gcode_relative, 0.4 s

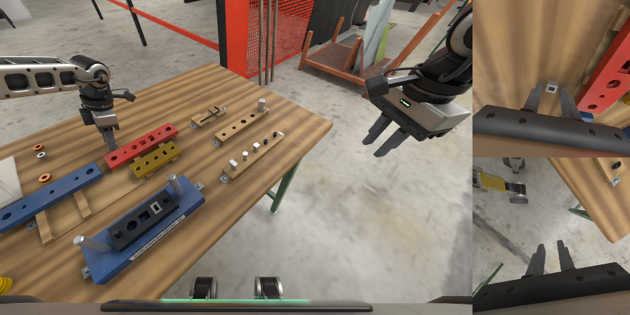R 361 -292 1012, 0 0 -100, 97 24 0, 24. L 491 398 882, -20 23 -95, -75 -66 0, 34. Base. Head 0 52. Camera 115 0 1284, 62 0 -79, 0 -100 0

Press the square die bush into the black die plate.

T2 G91 G1 X-0.1 Y0.0 Z1.5 A0.0 B0.0 C0.0 S0.3
